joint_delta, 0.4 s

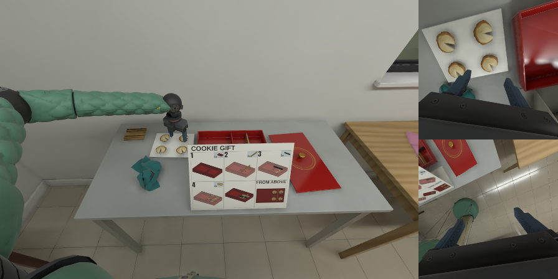R joints 37 126 -27 126 122 -85 15, 414 -595 1386, 0 0 -100, 0 -100 0, 110. L joints 80 50 -101 103 -101 73 37, 748 268 922, 0 0 -100, -31 -95 0, 74. Torso joints 807. Base. Head 9 46. Camera 139 10 1567, 69 10 -72, 15 -99 0

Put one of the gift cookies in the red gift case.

R499500501500500500500500 L471484492473480473453500 B500500500 E500500
